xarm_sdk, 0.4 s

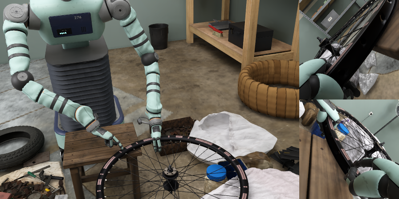R 538 78 313, 8 9 -99, 67 73 12, 0, tips 28 65 79, 24 100 98, 5 34 54. L 549 291 261, 27 -4 -96, -95 12 -28, 0, tips 10 -44 98, 17 -37 103, 2 -41 105. Camera 1663 35 1116, -87 19 -45, 24 97 -6
right.set_servo_cartesian([537.5, 78.4, 313.4, 173.3, -0.3, 137.5])
right.set_gripper_position(0)
right.move_thumb(27.7, 65.5, 79.4)
right.move_index(24.1, 99.9, 98.5)
right.move_middle(4.7, 33.6, 53.7)
left.set_servo_cartesian([548.7, 290.5, 261.3, -164.0, -0.2, -97.0])
left.set_gripper_position(0)
left.move_thumb(10.2, -43.6, 98.4)
left.move_index(17.3, -37.4, 103.4)
left.move_middle(1.5, -41.3, 104.7)

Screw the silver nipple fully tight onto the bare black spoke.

right.set_servo_cartesian([534.0, 77.0, 306.8, 175.0, 0.0, 138.1])
right.move_thumb(27.7, 65.7, 79.2)
right.move_index(25.2, 72.9, 105.8)
right.move_middle(4.8, 33.8, 54.5)
left.set_servo_cartesian([556.0, 288.3, 263.2, -164.1, 0.0, -97.7])
left.move_thumb(10.2, -58.6, 90.4)
left.move_index(16.2, -28.3, 98.9)
left.move_middle(3.9, -33.4, 99.6)
